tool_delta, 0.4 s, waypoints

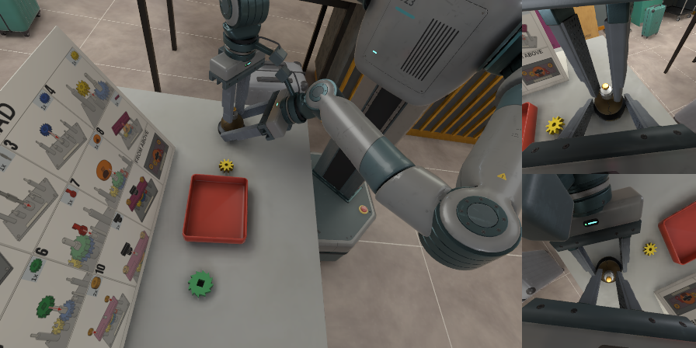R 8 488 518, 0 100 0, -62 0 -79, 33. L 8 535 518, -73 64 23, 30 0 96, 73. Base. Camera 553, 13 81 57, 99 -16 0

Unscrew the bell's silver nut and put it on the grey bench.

R500500500500499509467 L500500500500500500490 B500500500
